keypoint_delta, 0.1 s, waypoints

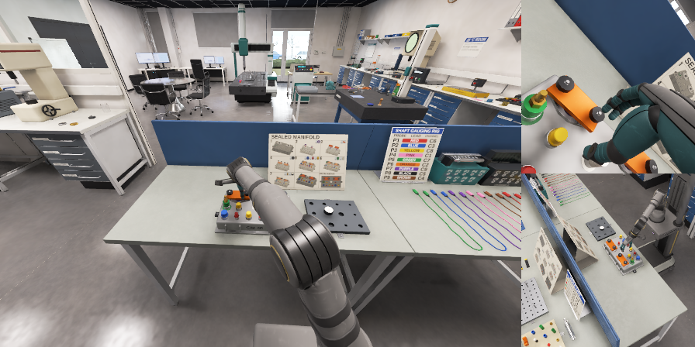R -70 489 541, 0 100 1, 6 -1 100, 48, tips 13 9 105, 20 70 105, 5 70 105. Base. Camera 640, 0 59 81, 100 0 0

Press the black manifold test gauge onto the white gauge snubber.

R590500501499500489501500507t500495500i500504500m500504500 B500500500
